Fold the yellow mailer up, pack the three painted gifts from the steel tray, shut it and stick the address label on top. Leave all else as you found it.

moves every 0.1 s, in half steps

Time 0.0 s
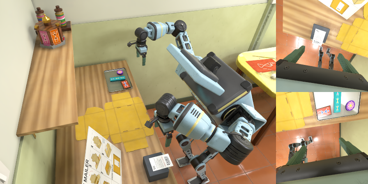C543 R503715568500600500466500594110e574667600 L526706391500600500466500594110e590671353

hold
R500496500 L500496500
R500486500e496502507 L500486500e490510497
R502474501e495498513 L502472501e485510494
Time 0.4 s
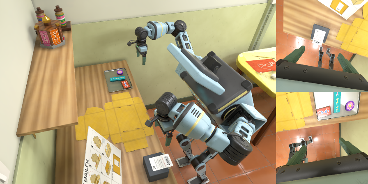C543 R503714568500600500466500594110e573667601 L526704391500600500466500594110e589672353

R500464500499500502500e495486513 L500462500e486498496
R500452500e495476509 L500452500499500502500e487486502
R500446500e494470506 L502446501e488480505
R500450500e495466504 L502448501e492474505
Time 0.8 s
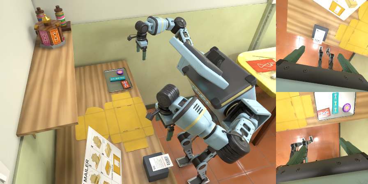C543 R503704568499600499467500594110e572662603 L527694391499600499466500594110e586670353

R500456500e497466505 L500454500e497470505
R500458500e500466504 L500458500e500468504
R500456500499500502500e500464504 L500456500e499468506
R502454501e501462505 L503454499499500502500e501466505
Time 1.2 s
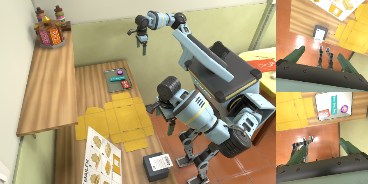C543 R504692568498600499467501594110e572654604 L527682391499600499466500594110e586663354

R502454501e501458503 L502454501e503462506
R502458501e499458502 L502458501e502464508
R500458500e501458503 L500458500e504464509
R500460500e501456503 L500460500e506460510
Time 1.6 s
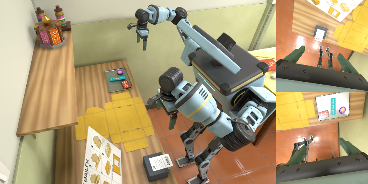C543 R504683568498600499467501594110e572645604 L527672391498600499466500594110e586654356

R501460498e503452502 L500460500e507460511
R501458498e504450500 L500458500e508460514
R500460500e503450499 L500460500e509462517
R498466499e501450498 L499468502e510464518
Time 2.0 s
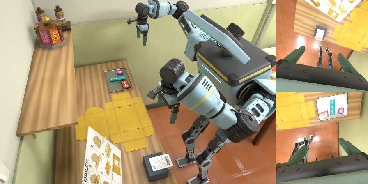C543 R504674568498600498467501594110e572634604 L527663391498600499466500594110e588646359

R497476498e500450496 L496480500501500498500e514466520
R496490500501500498500e499462495 L495494497e509478517
R494504499502500497500e493486496 L495508497501500498500
L497512498
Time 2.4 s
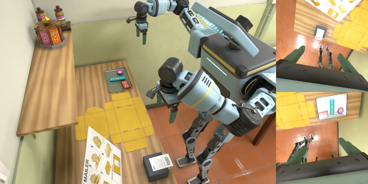C543 R503672568500600499467500594110e572626603 L527663391500600500466500594110e590641362

hold
hold
L503492502500500500500
B501500499
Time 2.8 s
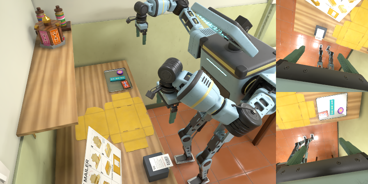C543 R503673568500600500467500594110e571627603 L526663391500600500466500594110e590641362

B505497491
B511493476
B519489460
B525484447
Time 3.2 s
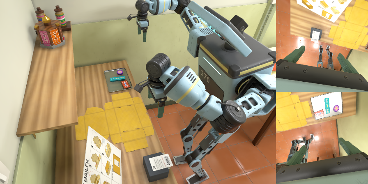C543 R505672580500600500475500597110e575627608 L513663401500600500475500597110e577641366

B530481438
B533479432
B534479430
B532479432
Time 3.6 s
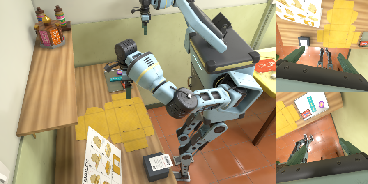C543 R511673608500600499495501600110e586627620 L483663431500600500495500600110e540641383

B529481438
B525484447
B519489460
B511493475
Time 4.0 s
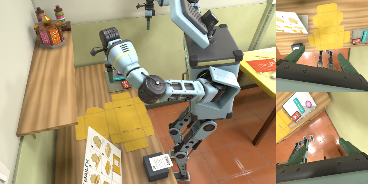C543 R520673627500600499510501599110e596627629 L465663456501600499510500600110e513641402

hold
hold
hold
hold
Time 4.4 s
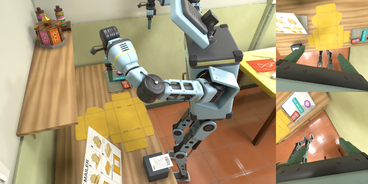C543 R522672627499600500511500599110e598627629 L466663457500600500510500599110e511641404

hold
hold
hold
hold
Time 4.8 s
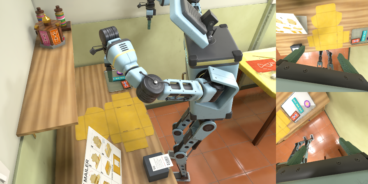C543 R521672627500600500511500599110e598627629 L466663457500600500510500599110e511641404

hold
hold
hold
L501500503
L501502505503498499500
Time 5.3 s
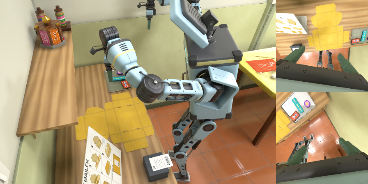C543 R521672627500600500511500599110e598627629 L466663457500600500510500599110e510641404

L503506511507496500500
L503510518510494499500
L505510524514492496500e500506496
L506512529516490496500e501504494
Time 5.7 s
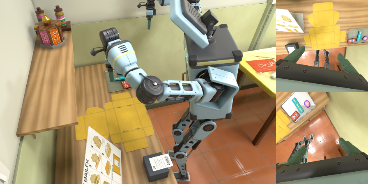C543 R521672627500600500511500599110e598627629 L466665460501600506507494600110e510643404

L507514535519488495500e501508491
L511516541523486493500e499514490
L515514546527482490500e497518489
L518510552529480487500e500516488
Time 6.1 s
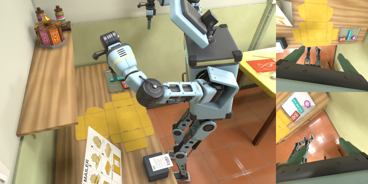C543 R521672627500600500511500599110e598627629 L469668470505597524494476597110e510645402

L521510554532478482500e500518488
L525504559534474478500e501520487
L527500560535472472500e502522485
L529496561535470467500e502526485
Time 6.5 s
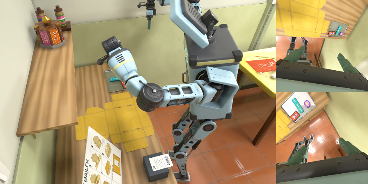C543 R521672627500600500511500599110e598627629 L474669482513587548471457585110e510650399

L532488560537466461500e503526483
L533480561538464455500e504526481
L531474558538464448500e504528481
L528466551537464441500e504530481
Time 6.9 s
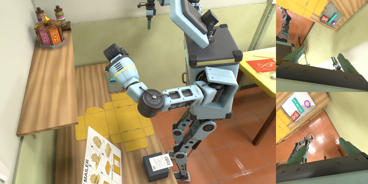C543 R521672627500600500511500599110e598627629 L480666494520567571440451564110e511655395

L522460545537462434500e506530478
L515456537535462428500e508530479
L509454531533462420500e508532479
L500452523534464415500e510530478
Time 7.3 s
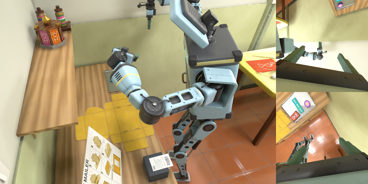C543 R521672627499600500511500599110e598627629 L484656504522529593405484527110e513661391

L488460516533466408500
L478462506532466403500
L469472498529470399500
L459484490529472396500
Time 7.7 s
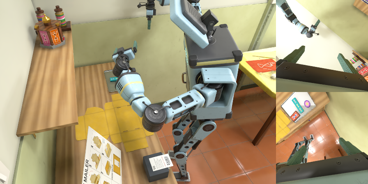C543 R521672627500600500511500599110e598627629 L480648506505495600413549507110e515668386

L452498483530472394500
L447514476528472393500
L446532470527472391500
L446550466527472391500
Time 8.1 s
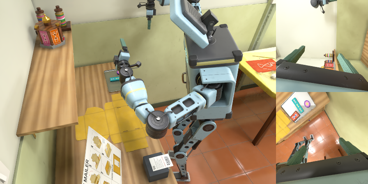C543 R521672627500600500511500599110e598627629 L469651501473482595474596511110e519673382

L452568463529470392500
L460584458528468393500e519528479
L471598455524468396500
L484608453523466398500
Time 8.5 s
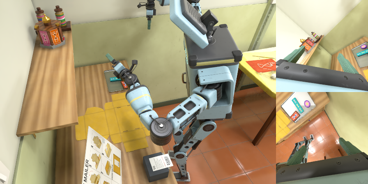C543 R521672627500600500511500599110e598627629 L460669492443498582546582534110e523679377

L501616452521464401500e522518483
L513622450518462406500e522514483
L529622447515460411500e520512482
L543624447510460416500
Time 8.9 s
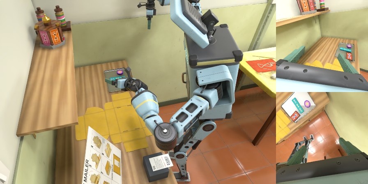C543 R521672627500600500511500599110e598627629 L463694481432533566574529561110e528683373

L556616445506460420500
L566606444504458423500
L576598443498458429500
L583590442494460436500
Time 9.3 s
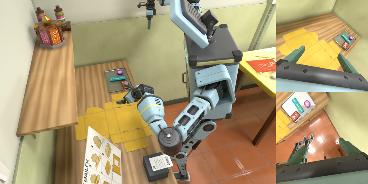C543 R521672627500600500511500599110e598627629 L478718469444568547555488583110e532686370

L586578444491462441500
L588566445488462446500
L584554448486466452500
L581544450486470457500
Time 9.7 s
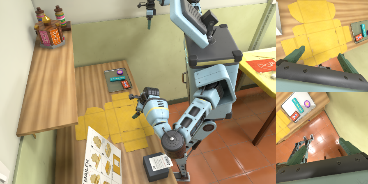C543 R521672627500600500511500599110e598627629 L495732458463588530526479594110e536688367

L577536452483472462500
L571528454483474467500
L564520459484478472500
L556516464485482477500
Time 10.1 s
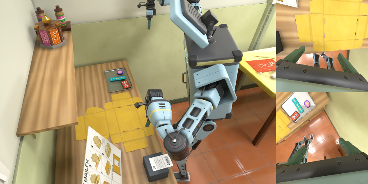C543 R521672627500600500511500599110e598627629 L513739447486598512498488599110e539688365

L549512468486486480500
L541508473487488483500
L531504479489490487500
L523502485493492491500
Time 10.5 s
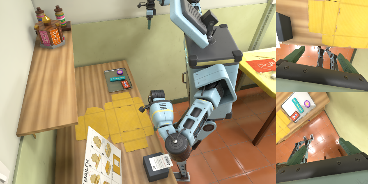C543 R521672627500600500511500599110e598627629 L522741441497600502488498599110e540688364

L515500490496496495500
L508500495
hold
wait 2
R502502501
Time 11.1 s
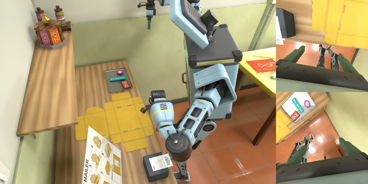C543 R521672627500600500511500599110e598627629 L524741439500600500486500599110e540688364

R504508505498504499500
R507518511497506501500
R511526516496508500500
R514536520494512499500 L500500500
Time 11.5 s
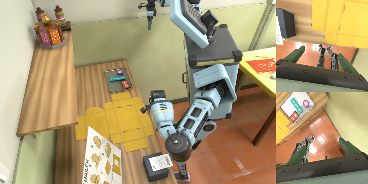C543 R523676629500600498515502599110e599630631 L524741439499600500486500599110e540688364

R514546520493514500500
R516558516491514499500
R513568513489516498500
R510576506488516497500
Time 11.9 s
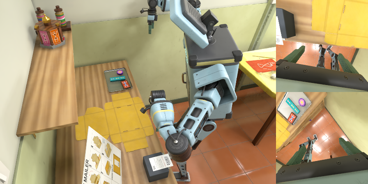C543 R526688633500600491526509596110e603642635 L524741439499600500486500599110e540688364

R506586497486514496500e504570516
R500592484487512495500e496580514
R492596467487510495500e486584512
R483600450487506495500e475590506 Le499508502
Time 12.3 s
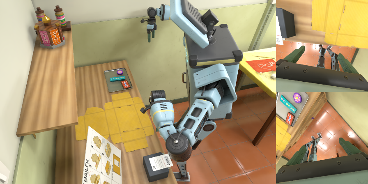C543 R526708629502598480535518592110e602658638 L524741439500600500486500599110e540688364

R475594436487502495500e465590500
R468594421488498493500e454586496
R457578407491494495500e442576489
R455570392493490496500e431572483 L498498499500500500500
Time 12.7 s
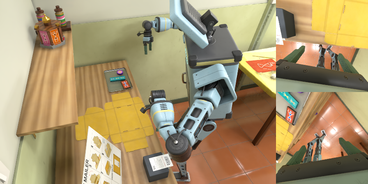C543 R520726615506596473535523591110e592677637 L524741439499600500486500599110e541689364

R454566382495486497500e422566475
R453552379498484499500e418554470
R454536378503482502500e412542464
R459532376506480501500e411532459
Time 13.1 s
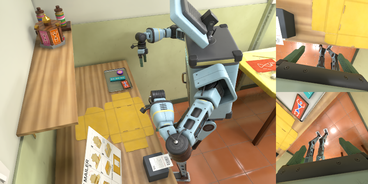C543 R509739586512595473524524594110e574689631 L524741439500600500486500599110e540689364

R462518380509480505500e412520457
R468510386509478508500e415508455
R476510395511478509500e421502453
R478500408513480510500e428490453
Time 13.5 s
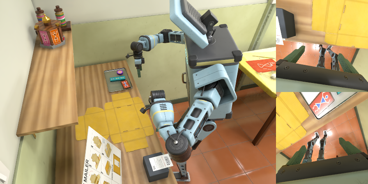C543 R502742564512597481509518598110e555692621 L524741439500600500486500599110e540689364

R483500418513482510500e434488454
R486498429513482510500e441484458
R490498438511484509500e449482461
R492496451511488509500e459482467
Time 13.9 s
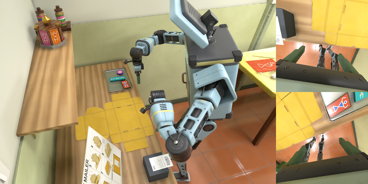C543 R498742545506600493493507600110e542689611 L524741439500600500486500599110e540689364

R495496462509490508500e468484472
R498498471508490507500e475488479
R498498480506494506500e484488484
R497500489502496504500
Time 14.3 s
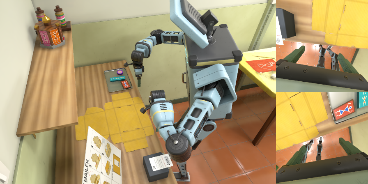C543 R497741538500600500486500599110e536686606 L524741439500600500486500599110e540689364

hold
hold
R500500500
hold
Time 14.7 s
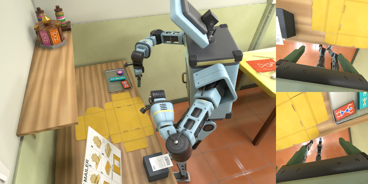C543 R497741538500600500485500599110e536685605 L524741439500600500486500599110e541689364

R500504500500500500460 L500504500500498500460
R496532502500494500460 L500534496500494500460
R491566507501488498460 L502568489500488500460
R490582508501486498460 L501582487500484500460
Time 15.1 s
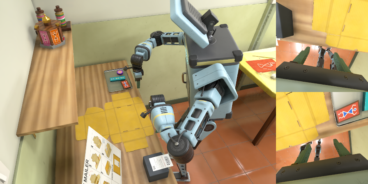C543 R496751538501600500480500598067e536688605 L524751438500600500480500598072e543691364

R488578505500486500460 L497578489500484500460
R487570502499490502460 L493568491500490500460
R487564499499496502460e497522485 L490562494500496500460
R486556496500500500469 L487556495500500500465
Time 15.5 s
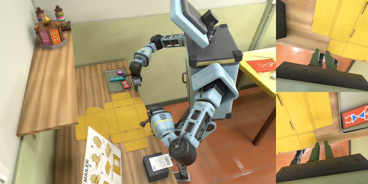C543 R493766539500600500474500597010e537695602 L523766436500600500474500596014e546697364

R485548494500500500500 L485550498
R490530497 L489530498
R496510500
L500500500
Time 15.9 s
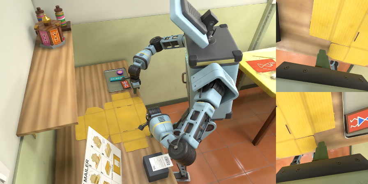C543 R492771538500600500474500597000e536698599 L521771436500600500474500597000e546699365

R500500500
R501502498 L499502502
R501516491 L499514509500498500500
R501530487500498500500 L501528514
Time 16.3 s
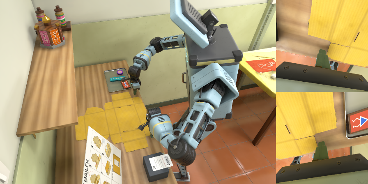C543 R492773537501600500474500597000e536698598 L521773437500600500473500596000e546700366

R502528489 L503526511
R499514495 L500514504
R498506499 L500506500
R500506500 L500506500
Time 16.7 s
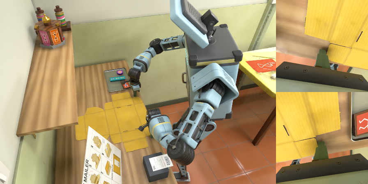C543 R492776536500600500473500596000e536701596 L521776438500600500473500596000e545703368

R502506501 L500506500
R502506501 L500504500
R502508501 L500504500
L500506500
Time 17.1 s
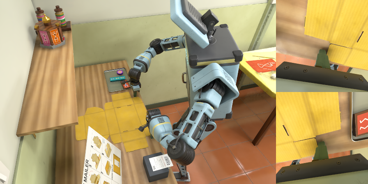C543 R492777536500600500473500596000e536701596 L521777438500600500473500596000e545703368

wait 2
R500506500 L498506503
R501504498 L497504510
R504504493 L495504516
R505504487 L494502522503498499500
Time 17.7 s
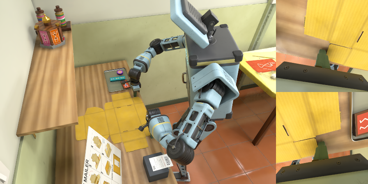C543 R492777536500600501473499596000e536701596 L521777439500600499473501596000e545704369

R507504481 L493502524
R506504478 L493502519
L494502518
hold
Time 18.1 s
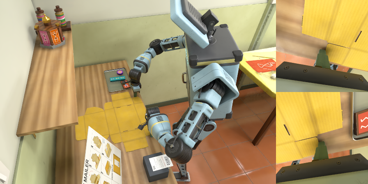C543 R492777535499600502474498597000e535701595 L520777440501600498472502596000e543705370

hold
R519494479494502499500 L495494513506506501500
R536486479494506499500 L495486509506510501500
R555482477494514499500 L492480502505518503500
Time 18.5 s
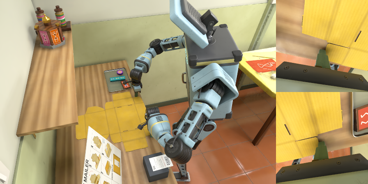C543 R495776535499600503477497597000e536701596 L520776440501600497475503597000e543704370

R571486474494520499500 L491484499506522501500
R575492472494522499500 L486490496508524502500
R569494469494522499500 L481492496508526502500
R562490462494522499500e508512502 L474488496506526501500
